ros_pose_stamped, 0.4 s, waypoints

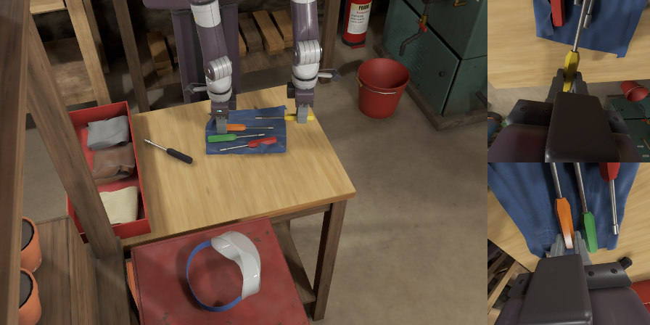R 448 -55 823, -2 0 -100, 97 -24 -2, 22. L 521 169 878, 0 0 -100, -97 24 0, 22. Base. Camera 1555 -219 1874, -66 14 -74, 23 97 -3
right_pose: {position: {x: 0.4476, y: -0.0549, z: 0.8233}, orientation: {x: -0.786, y: -0.618, z: 0.008, w: 0.006}}
right_gripper: {position: 0.0216}
left_pose: {position: {x: 0.5211, y: 0.1694, z: 0.8780}, orientation: {x: 0.617, y: -0.787, z: 0.000, w: 0.002}}
left_gripper: {position: 0.0216}
base: {forward: 0.0000, left: 0.0000, turn_left: 0.000}

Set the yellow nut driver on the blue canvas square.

right_pose: {position: {x: 0.4476, y: -0.0553, z: 0.8207}, orientation: {x: -0.786, y: -0.618, z: 0.008, w: 0.006}}
right_gripper: {position: 0.0004}
left_pose: {position: {x: 0.5211, y: 0.1692, z: 0.8783}, orientation: {x: 0.617, y: -0.787, z: 0.000, w: 0.003}}
left_gripper: {position: 0.0002}
